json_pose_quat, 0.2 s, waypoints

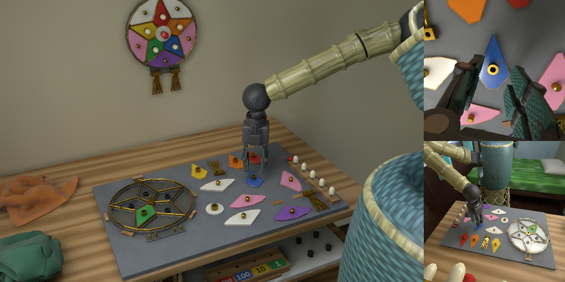R 700 -132 856, 0 1 -100, -68 -73 0, 40. Camera -221 667 1626, 72 -49 -49, -58 -81 -3
{"arm": {"position": [0.700, -0.132, 0.856], "rotation": [0.004, -0.930, 0.368, 0.004], "gripper": 0.040}}

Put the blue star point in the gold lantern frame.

{"arm": {"position": [0.700, -0.131, 0.851]}}
